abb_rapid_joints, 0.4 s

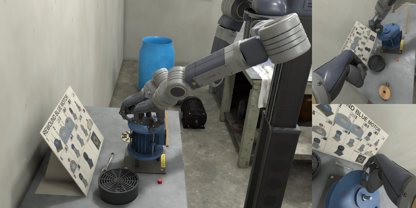R joints -21 18 -23 78 -29 -76 65, 493 -6 192, 5 -2 -100, 95 -31 5, 1, tips 16 34 106, 20 55 109, 6 45 62, -10 43 56, -22 42 51. L joints 80 99 -123 106 123 -24 -47, 409 294 324, 0 0 -100, -71 71 -1, 0, tips 21 -44 80, 17 -48 125, 6 -44 74, -10 -40 66, -22 -39 59. Torso joints 820. Base. Camera 406 1308 898, -1 -90 -43, -100 -2 5
T_ROB_R: MoveAbsJ [-21.2,18.4,-22.9,77.8,-28.6,-76.2,64.6], vmax, fine, tool0;
T_ROB_R: g_MoveTo 0.7;
T_ROB_R: Set_thumb [15.6,34.4,106.4];
T_ROB_R: Set_index [19.6,55.4,109.0];
T_ROB_R: Set_middle [6.4,44.9,62.2];
T_ROB_R: Set_ring [-10.0,43.2,55.6];
T_ROB_R: Set_little [-21.8,42.1,51.0];
T_ROB_L: MoveAbsJ [79.7,99.4,-122.8,106.4,122.8,-24.0,-47.4], vmax, fine, tool0;
T_ROB_L: g_MoveTo 0.0;
T_ROB_L: Set_thumb [21.3,-44.3,80.4];
T_ROB_L: Set_index [17.5,-48.1,124.7];
T_ROB_L: Set_middle [6.3,-43.9,74.4];
T_ROB_L: Set_ring [-9.8,-40.3,66.5];
T_ROB_L: Set_little [-21.8,-38.7,59.3];
Set_torso [819.5];
Set_base [0.0,0.0,0.0];

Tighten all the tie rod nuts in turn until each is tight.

T_ROB_R: MoveAbsJ [-21.5,18.6,-22.7,77.3,-29.1,-77.0,66.7], vmax, fine, tool0;
T_ROB_R: g_MoveTo 0.0;
T_ROB_R: Set_thumb [18.5,41.7,103.0];
T_ROB_R: Set_index [20.5,46.3,103.6];
T_ROB_R: Set_ring [-10.1,43.5,55.4];
T_ROB_R: Set_little [-21.4,42.1,51.0];
T_ROB_L: MoveAbsJ [79.6,99.5,-122.8,106.5,122.7,-23.9,-47.2], vmax, fine, tool0;
T_ROB_L: Set_thumb [21.3,-44.2,80.6];
T_ROB_L: Set_index [17.5,-48.3,124.9];
T_ROB_L: Set_middle [6.2,-43.6,74.6];
T_ROB_L: Set_ring [-9.9,-40.0,67.0];
T_ROB_L: Set_little [-21.8,-38.7,60.0];
